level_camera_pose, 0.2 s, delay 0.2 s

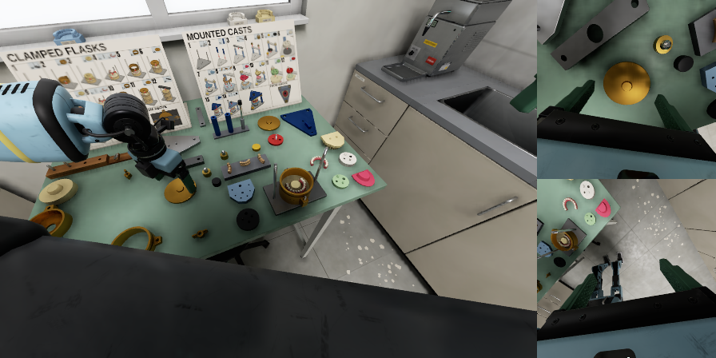R 347 107 179, 0 100 0, 99 0 -14, 110. L -265 414 291, 0 100 0, 93 0 -38, 106. Base. Head 8 54. Camera 1340, 0 81 59, 100 0 0
R587527295500600500599500486110 L434603323500600500593500462106 B500500500 E500500

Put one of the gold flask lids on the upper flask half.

L434604323500600500593500462106 E499500
